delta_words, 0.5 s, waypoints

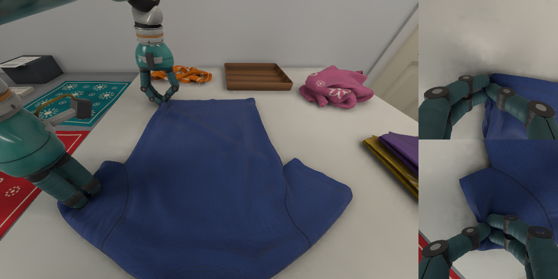R -206 230 112, 3 100 -2, 89 -4 -46, 0, tips 0 -6 142, 12 7 144, -12 8 144. L -139 231 403, -5 100 1, 100 5 -1, 0, tips 0 6 142, 12 -7 144, -12 -8 145. Base. Head 0 45. Camera 1046, 0 71 71, 100 0 0

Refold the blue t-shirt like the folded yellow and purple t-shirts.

R right 3 down 1 near 1 tipaway 0t500508496i500493498m500492497 L right 2 down 2t500491496i500507498m500509497
